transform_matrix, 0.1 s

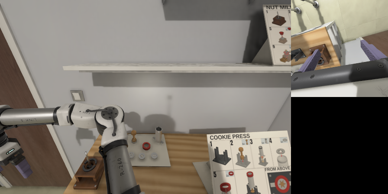R 445 498 230, 0 0 -100, 0 100 0, 110. Base. Camera 264 8 606, 92 7 -38, 8 -100 0
matrix: -1.000 0.000 -0.003 0.445 0.000 1.000 -0.001 0.498 0.003 -0.001 -1.000 0.230; gripper: 0.110
base: 0.000 0.000 0.000

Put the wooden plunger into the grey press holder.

matrix: -1.000 0.000 -0.003 0.445 0.000 1.000 -0.001 0.496 0.003 -0.001 -1.000 0.231; gripper: 0.106
base: -0.001 0.000 0.000
